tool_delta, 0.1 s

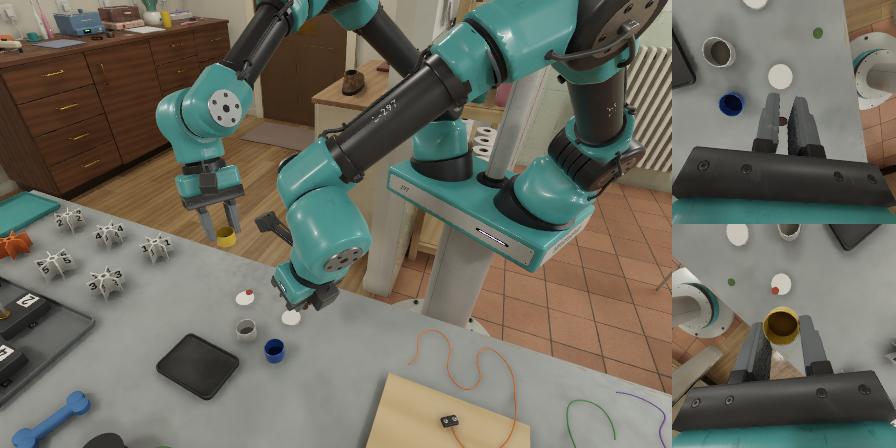R -187 384 496, 20 93 -32, -84 0 -54, 31. L -43 436 393, -24 92 31, 78 -1 62, 13. Camera 1320, 2 60 80, 100 -3 0

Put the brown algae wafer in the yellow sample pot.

R500500500500500500497 L525486488499518502499
